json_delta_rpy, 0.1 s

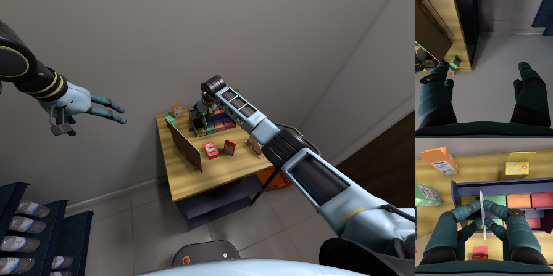R 689 -44 103, 46 14 -88, 21 -98 -5, 0, tips 19 -11 130, 19 5 129, -19 6 130, -19 -8 131. L 461 272 292, 34 3 -94, -20 98 -4, 112, tips 19 66 131, 19 -66 131, -19 -66 131, -19 66 131. Base. Camera 131 -6 575, 64 -7 -77, -10 -99 0

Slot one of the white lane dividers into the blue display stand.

{"right": {"position": {"x": 0.2, "y": 0.0, "z": -2.3}}}
